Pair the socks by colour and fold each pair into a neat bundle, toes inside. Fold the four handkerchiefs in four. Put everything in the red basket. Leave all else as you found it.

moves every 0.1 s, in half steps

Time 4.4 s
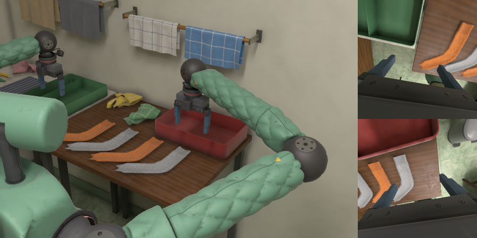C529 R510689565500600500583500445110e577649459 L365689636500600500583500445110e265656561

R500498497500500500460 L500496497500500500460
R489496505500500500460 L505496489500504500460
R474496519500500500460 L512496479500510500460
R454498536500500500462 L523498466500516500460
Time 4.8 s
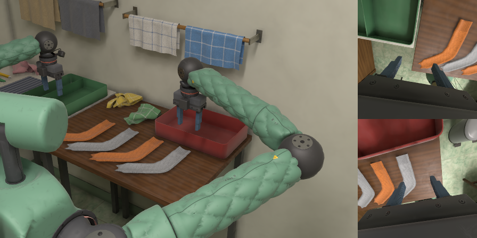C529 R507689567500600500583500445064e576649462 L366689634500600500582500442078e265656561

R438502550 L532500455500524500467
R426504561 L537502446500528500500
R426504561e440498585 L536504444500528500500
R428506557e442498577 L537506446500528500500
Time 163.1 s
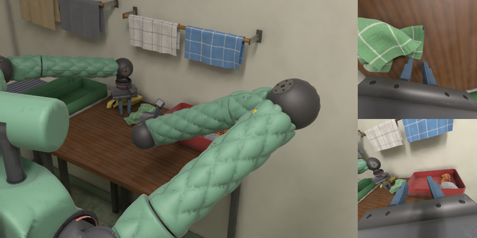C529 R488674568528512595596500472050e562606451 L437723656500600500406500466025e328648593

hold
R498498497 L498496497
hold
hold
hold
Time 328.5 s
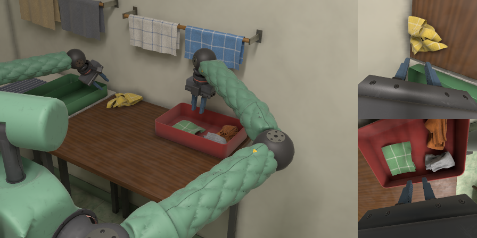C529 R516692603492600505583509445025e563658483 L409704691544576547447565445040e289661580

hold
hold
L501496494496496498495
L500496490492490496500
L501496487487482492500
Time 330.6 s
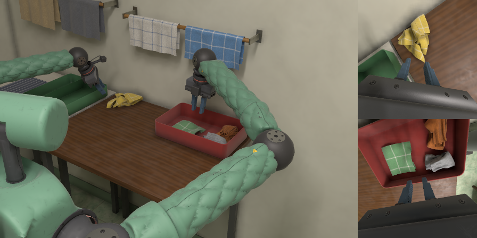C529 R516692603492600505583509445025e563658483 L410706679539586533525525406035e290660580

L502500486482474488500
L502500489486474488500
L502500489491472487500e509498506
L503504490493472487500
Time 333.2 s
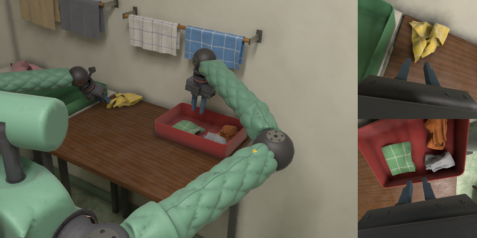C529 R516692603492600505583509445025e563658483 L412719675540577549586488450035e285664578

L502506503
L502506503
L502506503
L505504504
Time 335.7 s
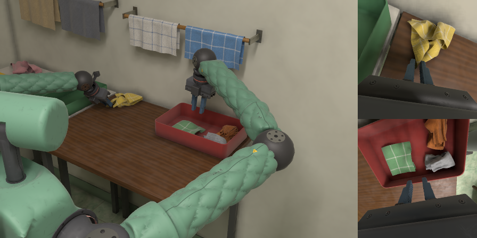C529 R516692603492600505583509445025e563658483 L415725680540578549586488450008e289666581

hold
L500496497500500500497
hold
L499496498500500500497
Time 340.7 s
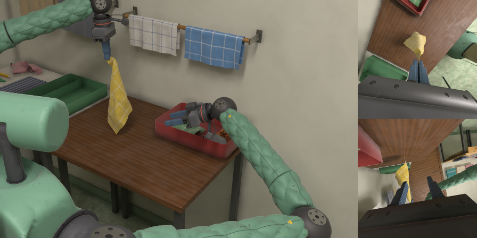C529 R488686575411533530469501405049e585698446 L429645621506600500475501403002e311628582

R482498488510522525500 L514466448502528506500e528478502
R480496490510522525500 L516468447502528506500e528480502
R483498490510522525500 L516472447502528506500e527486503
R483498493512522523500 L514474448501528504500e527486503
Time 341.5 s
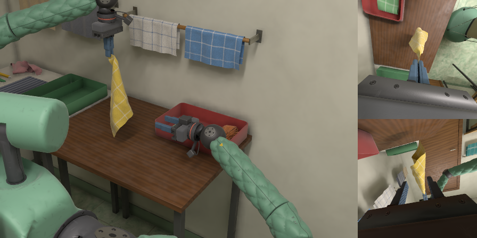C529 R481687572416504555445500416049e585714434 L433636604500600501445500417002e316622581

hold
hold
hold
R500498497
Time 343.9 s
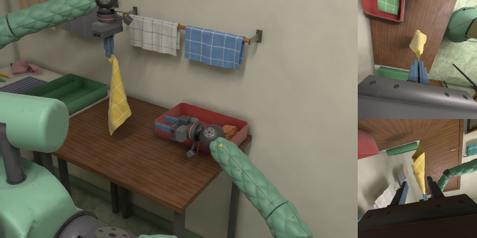C529 R481687572417504555445500417049e585713434 L433636604500600501445501417002e316622581

hold
hold
hold
hold
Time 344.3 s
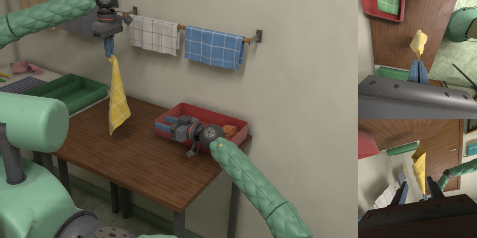C529 R481687572417504555445500417049e585713434 L433636604500600501445501417002e316622581

hold
hold
hold
hold
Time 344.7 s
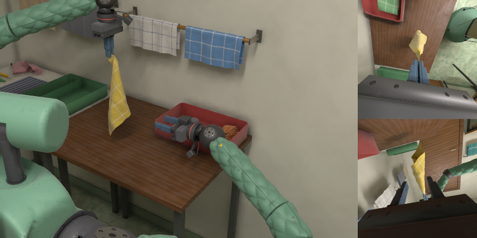C529 R481687572417504555445500417049e585713434 L433636604500600501445501417002e316622581

hold
hold
hold
hold
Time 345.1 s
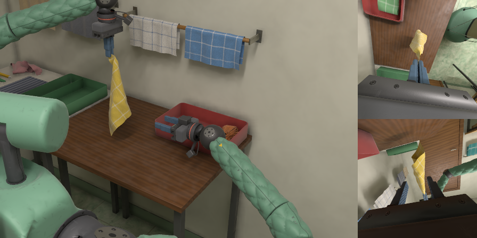C529 R481687572417504555445500417049e585713434 L433636604500600501445501417002e316622581

hold
hold
hold
hold
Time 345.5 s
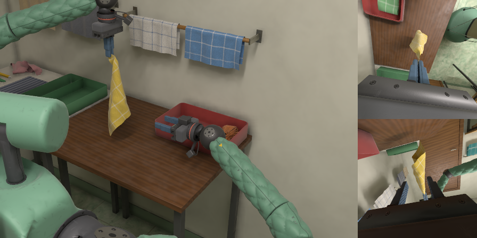C529 R481687572417504555445500417049e585713434 L433636604500600501445501417002e316622581

hold
hold
hold
hold
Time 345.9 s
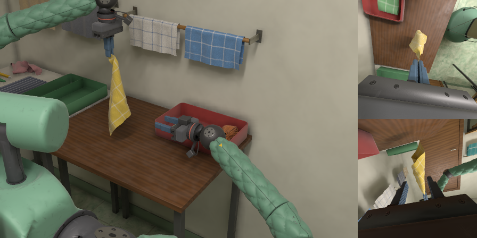C529 R481687572417504555445500417049e585713434 L433636604500600501445501417002e316622581

hold
hold
R499496496500498500485 L501496494500508500500
R498496497 L500496493500516500500
R495496496500498500500 L501498492500524500500
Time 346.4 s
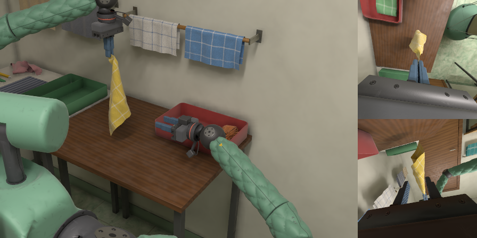C529 R481687572416504554446500416041e585714434 L433636603500600501440501420002e316622581

R494496495500498500500 L500498490500530500500
R493494493500496500500 L502496489500534500500e512504506
R494494495500496500500 L501496487500534500500e507490500
R494494495500496500500 L501496487500534500500e506482495
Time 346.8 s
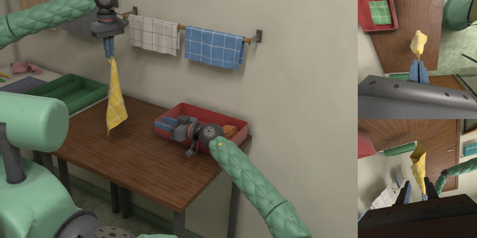C529 R480686572415504552448499415034e585714435 L433636602500600501422500438002e316622581

R493494493 L501496487500534500500e508488497
R491494494502496499500 L502496489500534500500
R491494494 L502496489500534500500
R492494496499496498500 L500496490500534500500
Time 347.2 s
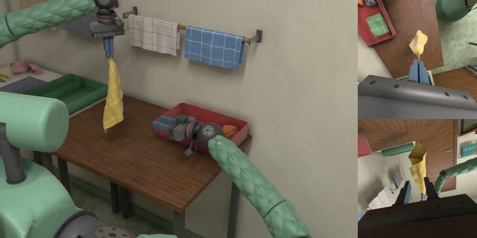C529 R478686571414504550450500414034e584714436 L434636600500600500409500458002e315621580

R491494494 L499498488500534500500
R491494494500496500500 L501496487500534500500e512504506
R491496494500496500500 L501496487501534502500
R491494494500496500500 L502496486501534502500
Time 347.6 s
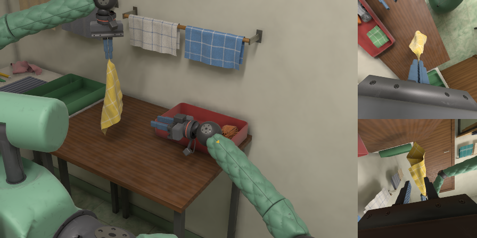C529 R476685571412505548452500412034e584714438 L434636598500600501402500482002e316622581

R491494494 L501498487500534500500
R491494494500496500500 L501498487500534500500e506496501
R489494495 L499496488500534500500e503482493
R489492495500496500500 L501494487500532500500e506486495
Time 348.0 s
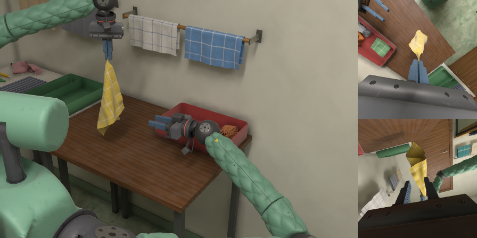C529 R474684570411505546454500411034e583714439 L434636596500600501400500506002e315621580

R488494494e497498512 L501496487500534500500e510502503
R489494495500496497500e498496511 L501498487500534500500
R489494495 L499498486500534500500
R486492495500496500500 L499496486500534500500
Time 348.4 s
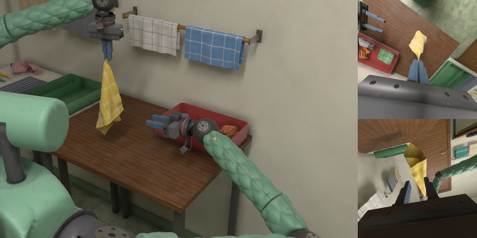C529 R472684570410506544456500410034e583712441 L434636594500600501405500530002e315622580

R486494495500496500500 L501496487500534500500
R486494495500496500500 L501496487500534500500
R489494495 L499498486500534500500e510508507
R488492494500496500500 L499498486500534500500e511504505
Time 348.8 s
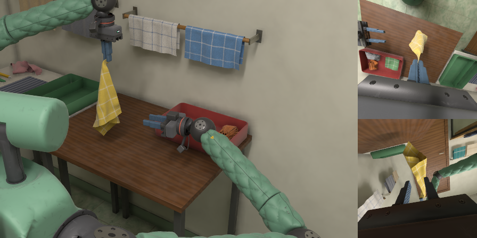C529 R469683569409506542458500409034e583712443 L433636592500600501415500552002e315623581

R488492494 L499496486500534500500e507494500
R488494494499496498500 L501496487500534500500e505484494
R491494494 L501496487500534500500e505488496
R491494494500496500500 L499496486501534502500e508502504
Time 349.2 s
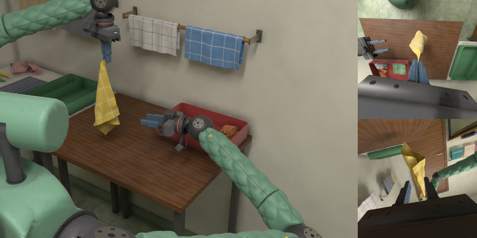C529 R467682568408507539461500408034e582711444 L433636590500600500430500572002e314621580

R489494495500496500500 L498498487501534502500e511510509
R489494495500496500500 L499498488500534500500e511510509
R488494494502496499500 L499496488500534500500
R488494494 L498496487500534500500
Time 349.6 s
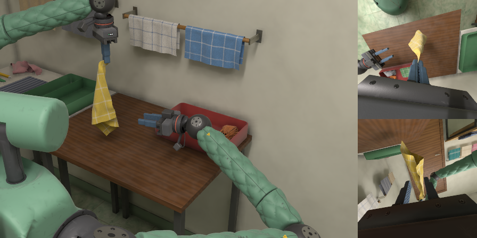C529 R464682568407507536464500407034e581711446 L433636588500600501450499587002e314622581

R491494494499498498500 L499496486500534500500
R491494494499496498500 L499496486500534500500
R491494494 L501496487500534500500e510506507
R491494494500496500500 L499498488498534501500e509506506
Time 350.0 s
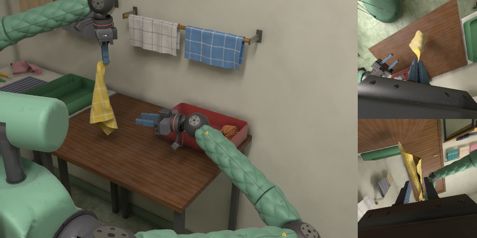C529 R462681567406508534465500406034e581710448 L433636586500600501473499596002e314624581

R491492494500496500500 L498496487498534501500
R491494494500496500500 L498498487501532502500e515526517
R491494494 L499496488501530502500e528552532
R491496494500498500500 L500498490500524500500e535566539
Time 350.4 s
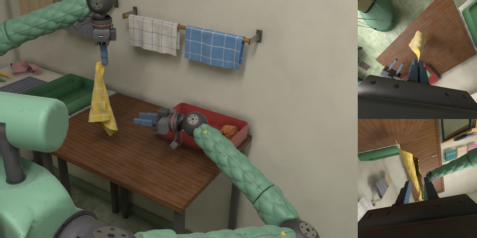C529 R460680567406508532468500405034e580710449 L432636584500600501495499600002e316629584

L500500493500514500500e535562534
R498496497502498499500 L500498493500506500500
R499496496 Le517522513
R499494496 L501494492500502500500
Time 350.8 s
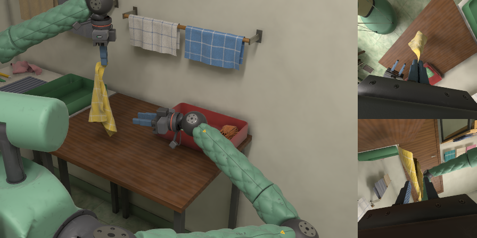C529 R459680567405509531469500405034e580710450 L432636583500600500499500600002e320637588

hold
L501498494
hold
hold
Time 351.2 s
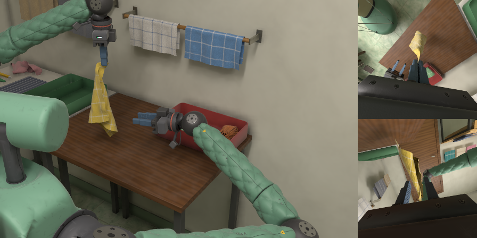C529 R459680567405509531469500405034e580710450 L432636583500600500500500600002e320637588

hold
hold
hold
hold
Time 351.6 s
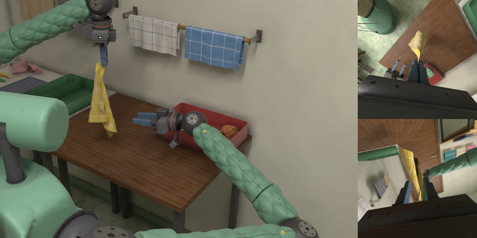C529 R459680567405509531469500405034e580710450 L432636583500600500500500600002e320637588

hold
hold
hold
hold
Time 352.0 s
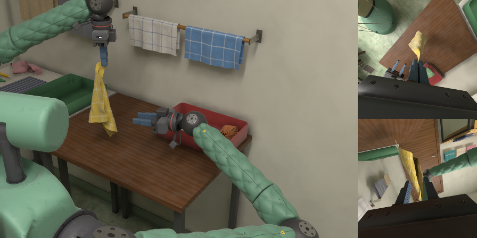C529 R459680567405509531469500405034e580710450 L432636583500600500500500600002e320637588

hold
hold
hold
hold
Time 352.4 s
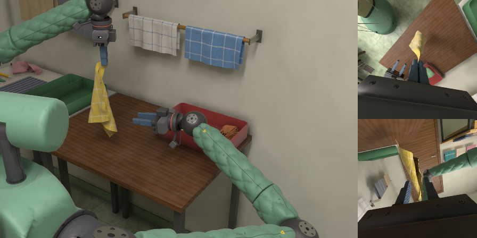C529 R459680567405509531469500405034e580710450 L432636583500600500500500600002e320637588

hold
hold
hold
hold
hold
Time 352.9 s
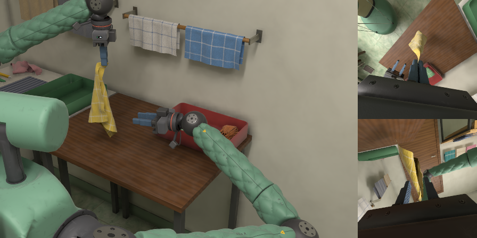C529 R459680567405509531469500405034e580710450 L432636583500600500500500600002e320637588

hold
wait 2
R489498498499500498491
R477498499498500497500
R463498500497500492500
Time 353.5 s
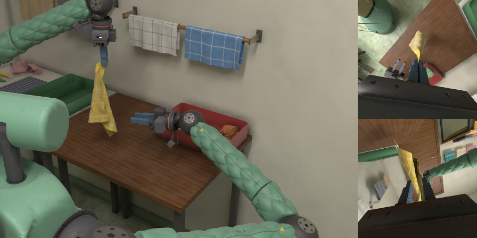C529 R456680567406510531469500405025e580709452 L432636583500600500500500600002e320637588

R453502500497500490500
R448500500497500490500
R447502501497500490500
R450500502497500490500
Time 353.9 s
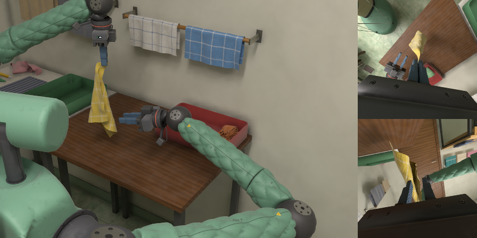C529 R445681568407518531469500405025e579700458 L432636583500600500500500600002e320637588

R451500501497500490500
R458498500497500492500
R469498498498500494500e492470523
R484498499e495484514
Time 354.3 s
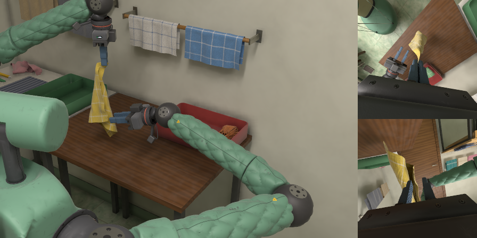C529 R438682568408524530469500405025e577692464 L432636583500600500500500600002e320637588

Re494498509
R500498497499500498500
hold
hold
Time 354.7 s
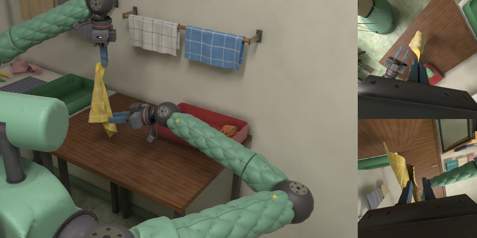C529 R438682568408524530469500405025e577689465 L432636583500600500500500600002e320637588

hold
R496498501
R490500503
R485504506
R481506508
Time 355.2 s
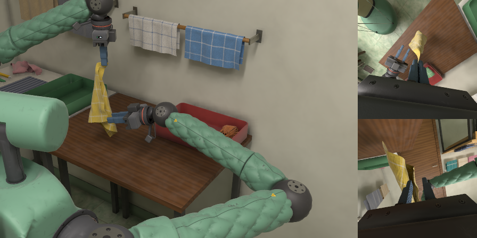C529 R436682569408524530469500405025e576689467 L432636583500600500500500600002e320637588

R478506511
R477504509
R475504506
R475504503
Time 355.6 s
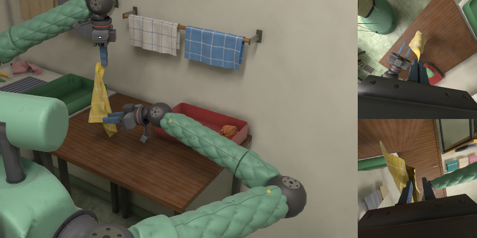C529 R431684572408524530469500405025e573689471 L432636583500600500500500600002e320637588

R480502502
R486500501
R493498497
R498498497
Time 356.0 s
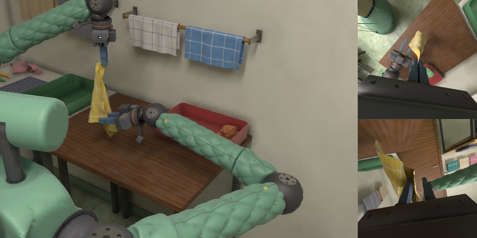C529 R428685572408524530469500405025e572688473 L432636583500600500500500600002e320637588

hold
hold
R500496497500500500493
R502496499
R501496502
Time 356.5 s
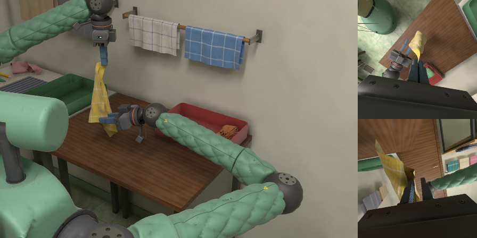C529 R428685573408524530469500405018e572688473 L432636583500600500500500600002e320637588

R501498502501500502493
hold
R502496499500500500495
hold
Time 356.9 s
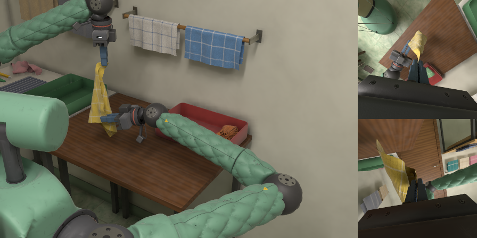C529 R428685573408524530469500405004e571689474 L432636583500600500500500600002e320637588

R500496497500500500497
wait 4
R500498497500500500504
hold
hold
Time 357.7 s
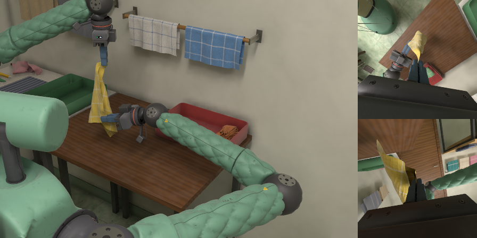C529 R428685573408524530469499405002e571689474 L432636583500600500500500600002e320637588

R504496495500502497500 L499498498500494500500
R511498492499502496500 L496500498500486500500
R518498487497502492500 L493504497500476500500
R521500485496504491500 L492506499502470499500
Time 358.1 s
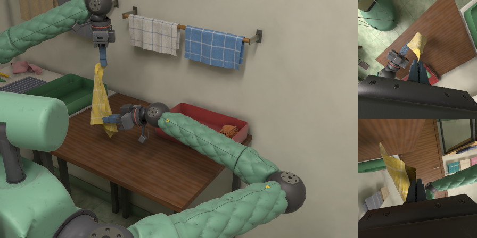C529 R430685572409528531468499405002e573686472 L431637583500600500488500599002e319637588

R521500485497504490500 L492506499502468499500e484492492
R524500485497504490500 L489506498500466500500e477478485
R523500484496504488500 L489506498500466500500e481482487
R523500484496504488500 L490506500500466500500e486498495
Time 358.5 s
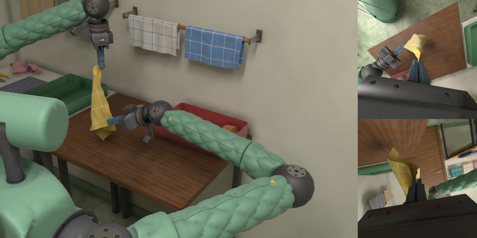C529 R435686569413536533465500406002e576677467 L429639584500600501464499593002e314634585

R522500486496504491500 L490506500500466500500e492504499
R521500488496504491500 L492508499500464500500e492504499
R519500486496504488500 L490508497500466500500e487492492
R517500485496504488500 L490506497500466500500e482482486
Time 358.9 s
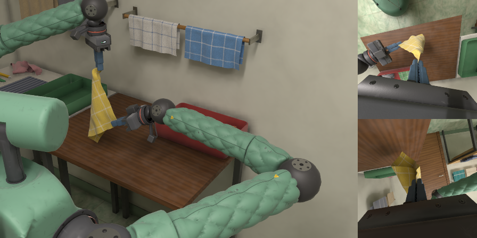C529 R439687567416543534462500408002e578669464 L427642584500600500443500582002e310633584

R519498486496504488500 L489504498500466500500e483484487
R518498487495504489500 L490504497502466499500e491496494
R518498487493504487500 L490506497500466500500e492504499
R515498487494502485500 L490508497500466500500e494504499
